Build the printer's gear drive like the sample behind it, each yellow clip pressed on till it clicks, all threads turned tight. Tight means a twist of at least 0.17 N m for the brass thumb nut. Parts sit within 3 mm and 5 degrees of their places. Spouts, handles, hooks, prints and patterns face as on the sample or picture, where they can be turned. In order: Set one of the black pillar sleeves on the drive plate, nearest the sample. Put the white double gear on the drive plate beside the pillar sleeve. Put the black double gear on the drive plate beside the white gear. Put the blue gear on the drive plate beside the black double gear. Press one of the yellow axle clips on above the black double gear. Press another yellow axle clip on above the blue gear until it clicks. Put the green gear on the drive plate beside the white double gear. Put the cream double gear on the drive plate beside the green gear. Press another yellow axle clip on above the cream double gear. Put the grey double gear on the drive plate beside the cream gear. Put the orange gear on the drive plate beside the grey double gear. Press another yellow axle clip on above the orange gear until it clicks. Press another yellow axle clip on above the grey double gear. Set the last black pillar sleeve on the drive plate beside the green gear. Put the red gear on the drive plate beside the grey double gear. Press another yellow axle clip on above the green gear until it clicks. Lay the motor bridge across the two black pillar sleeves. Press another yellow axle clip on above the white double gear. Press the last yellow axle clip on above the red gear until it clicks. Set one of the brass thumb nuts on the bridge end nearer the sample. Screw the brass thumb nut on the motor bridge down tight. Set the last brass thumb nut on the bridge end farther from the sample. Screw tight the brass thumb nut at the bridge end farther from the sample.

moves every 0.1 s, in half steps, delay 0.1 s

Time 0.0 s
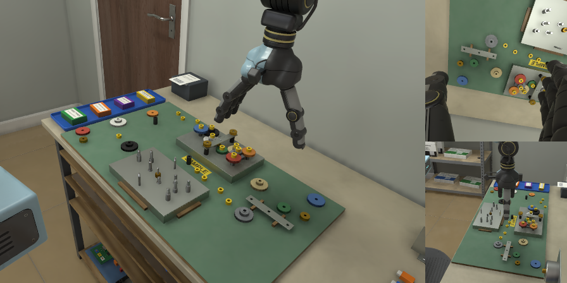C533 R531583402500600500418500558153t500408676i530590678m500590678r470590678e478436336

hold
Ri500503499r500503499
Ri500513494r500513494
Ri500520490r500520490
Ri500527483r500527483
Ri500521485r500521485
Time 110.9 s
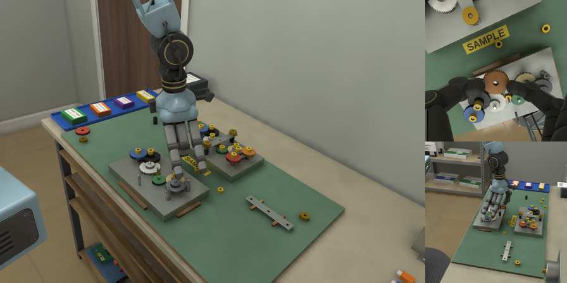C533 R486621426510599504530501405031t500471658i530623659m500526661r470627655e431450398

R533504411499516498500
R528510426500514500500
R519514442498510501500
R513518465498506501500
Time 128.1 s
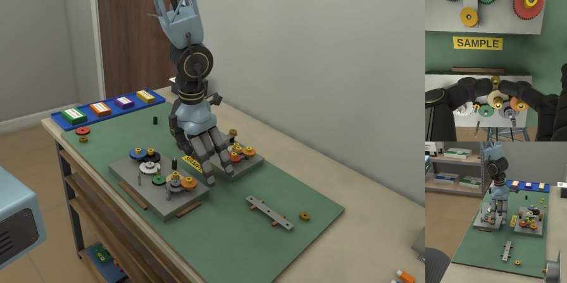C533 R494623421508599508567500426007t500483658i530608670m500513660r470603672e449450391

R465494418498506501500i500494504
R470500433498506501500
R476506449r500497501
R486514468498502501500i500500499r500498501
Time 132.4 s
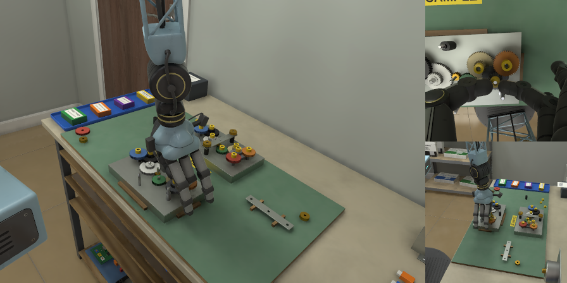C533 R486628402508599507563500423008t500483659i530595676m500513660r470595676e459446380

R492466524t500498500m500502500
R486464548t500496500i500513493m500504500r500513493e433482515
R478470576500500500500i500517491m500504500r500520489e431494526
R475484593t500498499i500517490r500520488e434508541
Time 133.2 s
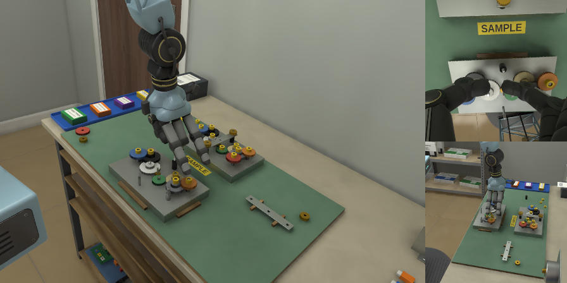C533 R478619430508599507563500423016t500479658i530621660m500518661r470623659e436446391

R471504605r500503497
R471506605i500501499
R471508605
R473508604
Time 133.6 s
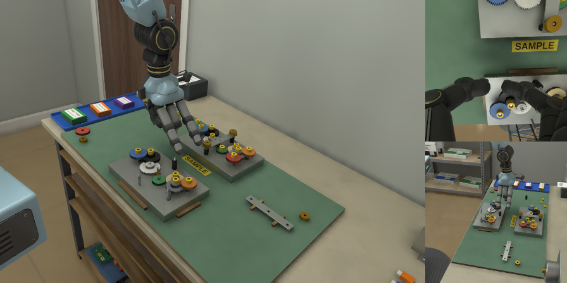C533 R472620452509599506563499423016t500479658i530624658m500518661r470622659e424453401

R470510604i500503497
R472510602
R472514602
R473516601
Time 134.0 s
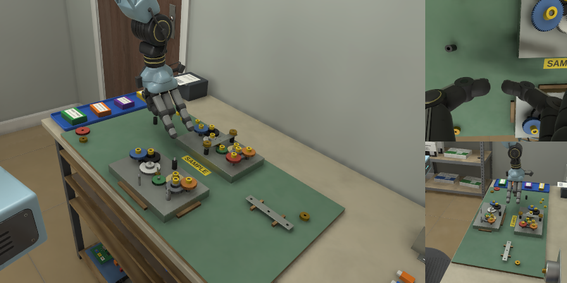C533 R466622474509599506563499423016t500479658i530622660m500518661r470622659e415463411

R474520596
R478526586
R482534567
R488540544503500501500
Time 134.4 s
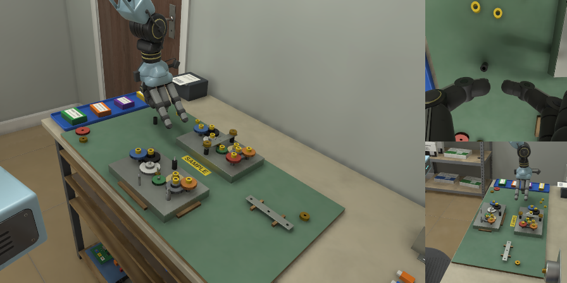C533 R461627493509599506563499423016t500479658i530622659m500518661r470622659e410476419

R496536519
R501526504
R500516500
R500508500
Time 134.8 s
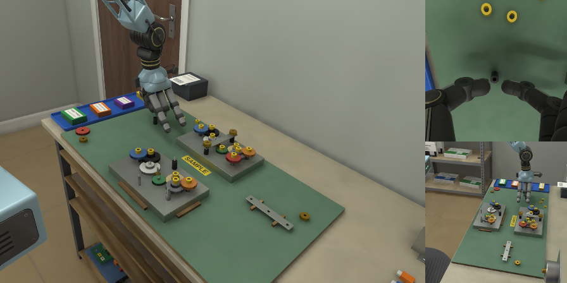C533 R460634497509599507563500422016t500479658i530622659m500518661r470622659e410483423

hold
hold
hold
R499510498
R497518499
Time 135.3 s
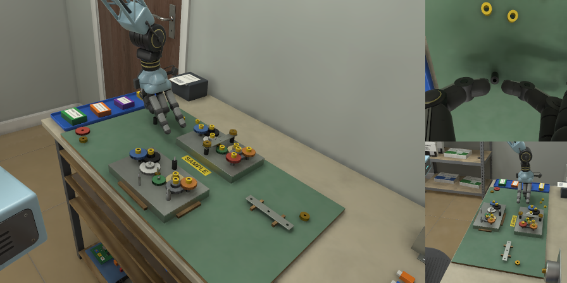C533 R460635497509599507563500423016t500479658i530622659m500518661r470622659e410484424

R497522499
R500516500
R502510499
hold
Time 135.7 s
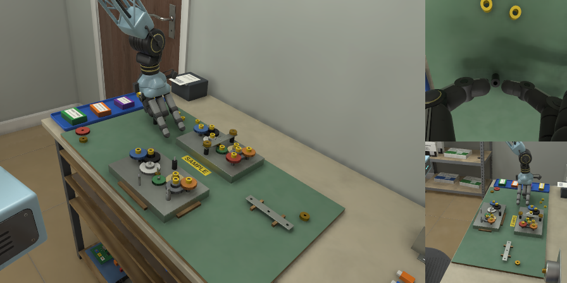C533 R460638497509599507563500423016t500479658i530622659m500518661r470622659e411486425

hold
hold
Rt500503500i500503497m500496499r500502498
Rt500505500m500494499
hold
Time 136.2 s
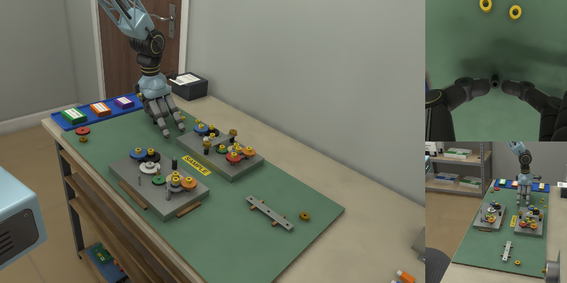C533 R460639497509599507563500423015t500479658i530622659m500518660r470622659e411486425

Rt500504500i500503497m500495500r500503497
Rt500500499m500498498r500503497
R499498498t500501498i500500499m500495497r500501499
Ri500499501r500499501
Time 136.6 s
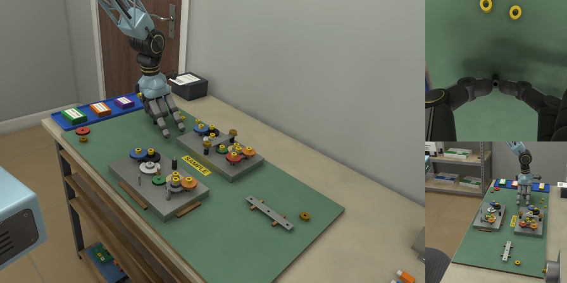C533 R460639497509599507563500423009t500482658i530621660m500514661r470621660e411486425

R500498500t500503499i500498501m500496499r500498502
Ri500499501m500496499r500498502
Rt500504498i500497502m500495498r500497503
Rt500505498i500494505m500494497r500496503
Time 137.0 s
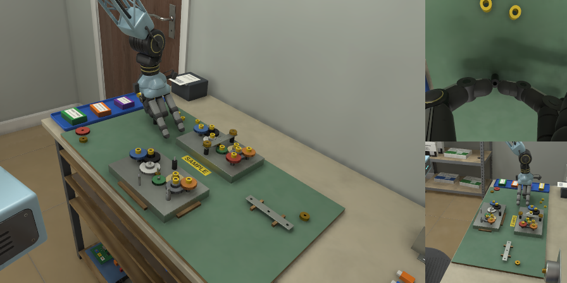C533 R460638497509599507563500423007t500482657i530618663m500512659r470619662e411486425

Rm500493497r500496503
Ri500503498r500502498
Rt500505497i500502498r500504497
hold
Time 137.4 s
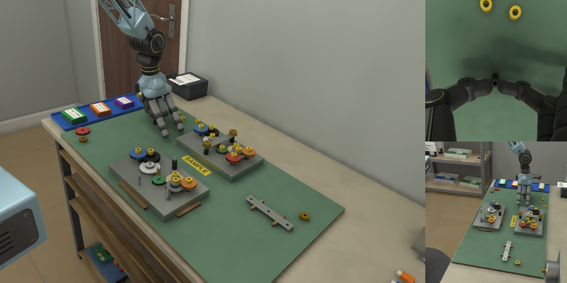C533 R460638497509599507563500423007t500483658i530614666m500512660r470614665e411486425

Ri500503498r500504496
Ri500506495m500492496r500502498
Rr500502498
Ri500504497r500503498
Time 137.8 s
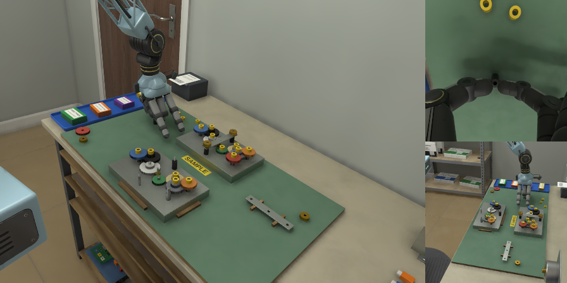C533 R460638497509599507563500423007t500483658i530618663m500512660r470617663e411486425

hold
hold
hold
R502488499
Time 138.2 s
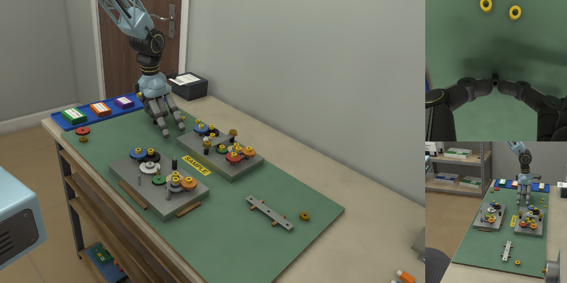C533 R460638497509599507563500423007t500483658i530622659m500512660r470619662e411486425

R501474494
R501458476
R501452454
R504454426
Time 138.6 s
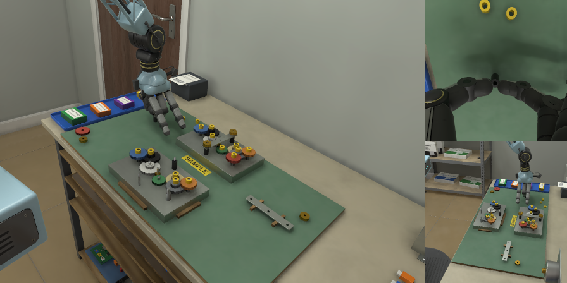C533 R460634495509599507563500423007t500483658i530622660m500512660r470620661e410482423

R504462404
R503470392
R502476391
R503480392
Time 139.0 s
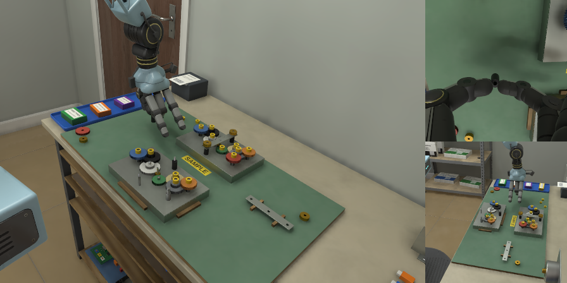C533 R461626480509599508563501423007t500483658i530622660m500512660r470620661e412466413

R505482391
R506482389
R504482390
R504484390
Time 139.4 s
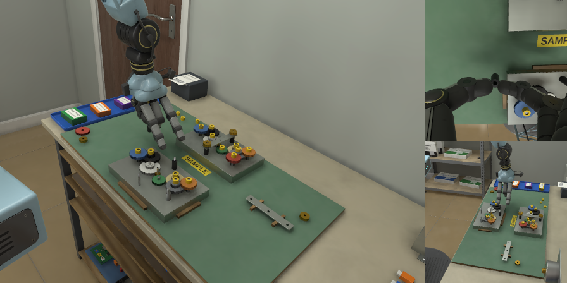C533 R461622454509599508563501423007t500483658i530622659m500512660r470620661e416454403

R505486391
R504486390
R504488390
R505490394
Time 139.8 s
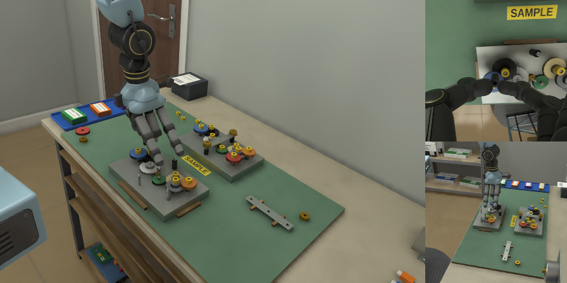C533 R462618431509599508563501423007t500483658i530622659m500512660r470620661e424444392

R505494401
R504500416
R502508434
R502516460
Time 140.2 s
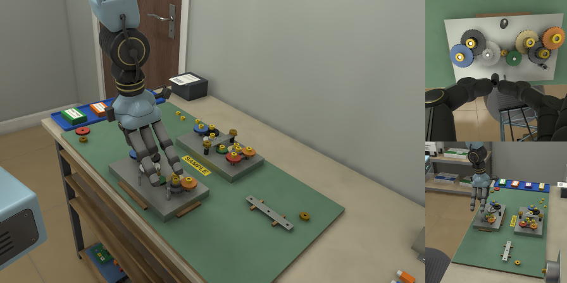C533 R462617411508599508563501423007t500483658i530622659m500512660r470620661e433437381

R501520483
R501516494
R500508500
R500502500
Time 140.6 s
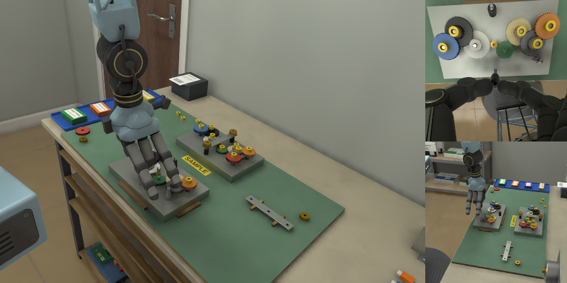C533 R463620406508599507563501423007t500483658i530622659m500512660r470620661e440439381

hold
hold
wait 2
R500502500
R500506500
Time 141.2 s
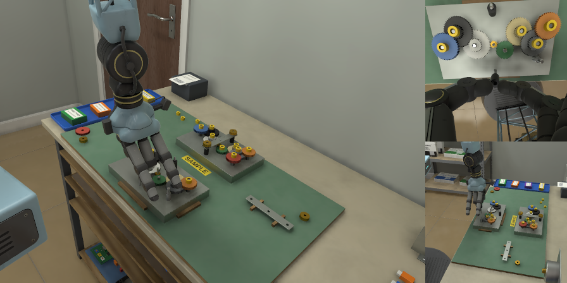C533 R463621406508599507563500423007t500483658i530622659m500512660r470620661e440439381

R500510500
R500512500
R500512500
R500512500
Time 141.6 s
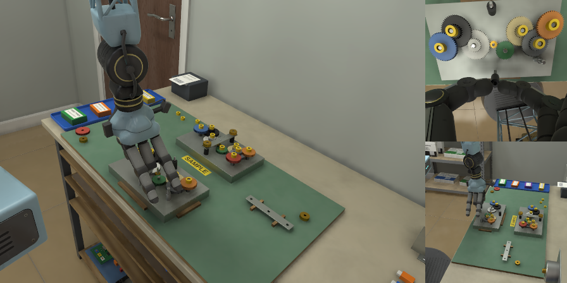C533 R463623406508599507563500423007t500483658i530622659m500512660r470620661e442440382

R500510500
R500510500
R500510500
R500512500
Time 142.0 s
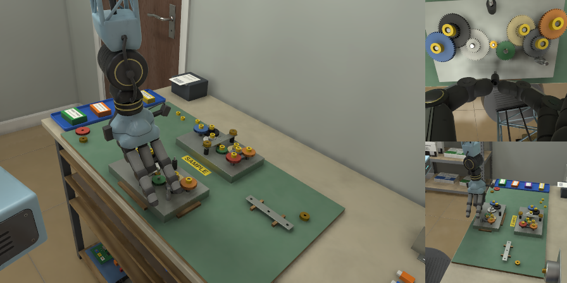C533 R463625406508599507563500423007t500483658i530622659m500512660r470620661e444442384

R500512500
R500512500
R500512500
R500512500
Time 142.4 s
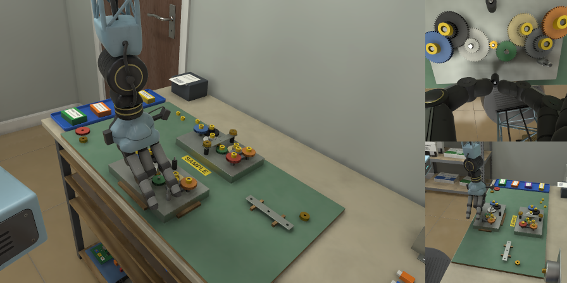C533 R463628406508599507563500423007t500483658i530622659m500512660r470620661e447444385

R500510500
R500510500
R502512499
R502512499
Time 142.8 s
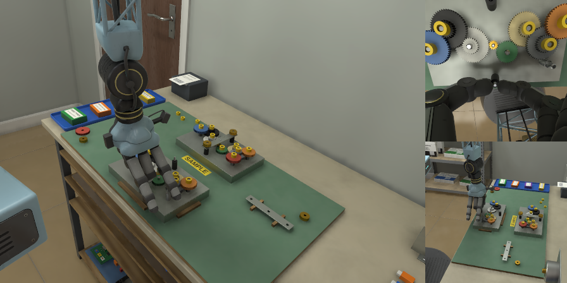C533 R462630406508599507563500423007t500483658i530622659m500512660r470620661e449446386

R500512500
R500508500
hold
hold
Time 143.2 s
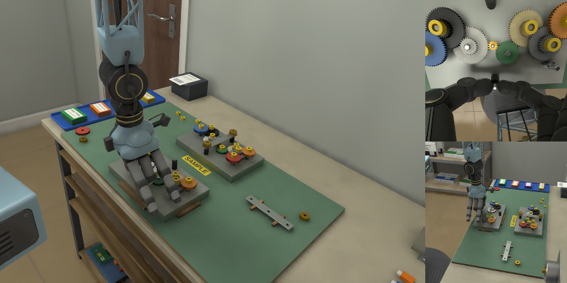C533 R463632406508599507563501423007t500482658i530622659m500512660r470620661e451448387

Rt500503498i500501499m500496498r500501499
R500498500t500501500i500501500m500499500r500501500
R500488500t500499500m500501500
R496476505499498498500r500499501
R481464522499492498500t500498500i500499501m500502500
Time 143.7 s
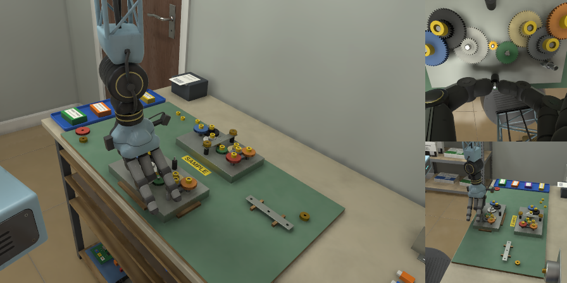C533 R463630406508599507563500423007t500482658i530623659m500513660r470620662e451447387

R463462541500486500500t500496500i500501499m500506500r500503498
R445476562500478500500t500493500i500502498m500507499r500504496
R435492576500474500500t500490500m500509499r500504496
R428504583500472500500t500488501i500503497m500511500r500505496
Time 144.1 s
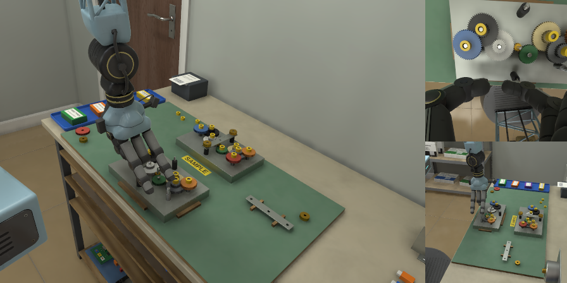C533 R454624415508599508572500431020t500477658i530622660m500520660r470620661e436443387

R430506582500472500500t500490501m500509500r500503497
R430508579500472500500t500494500i500504496r500505496
R428510581500472500500m500503500
R430514582500470500500e450526530
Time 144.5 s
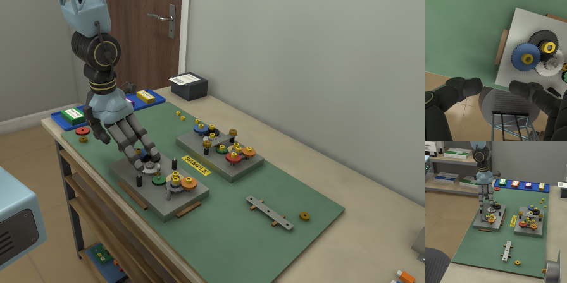C533 R442625430506599509583500445039t500468658i530622660m500530660r470623659e419446395

R430512582501470502500i500503497e457526529
R433514580501472502500e457528529
R430514579503472501500e455530527
R430516579502472499500e458532527
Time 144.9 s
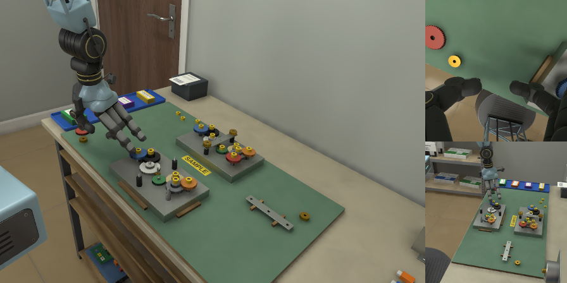C533 R425629449504599509594500466042t500466658i530621660m500531660r470625657e408452401

R432516578502472499500i500503497e463534527
R435518576501474502500e467536526
R440522568501476502500e472538526
R452522558501480502500i500503497
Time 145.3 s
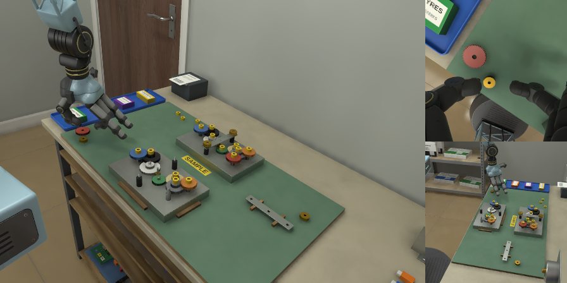C533 R411632466502599510599500485042t500466658i530620661m500531660r470625657e399459407

R464524543503484501500
R479524526i500503497
R490520511i500503497
R498514501500500500500i500506494
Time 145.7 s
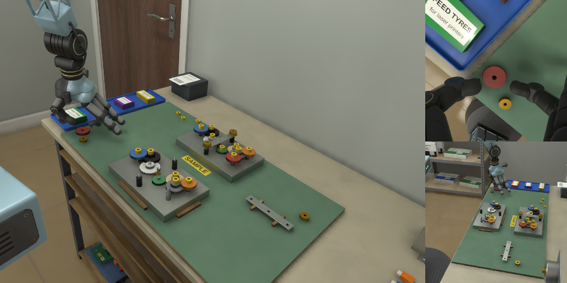C533 R405638474501599511600500494042t500466658i530618663m500531660r470625657e395466412

R502506499
R500502500
hold
hold
hold
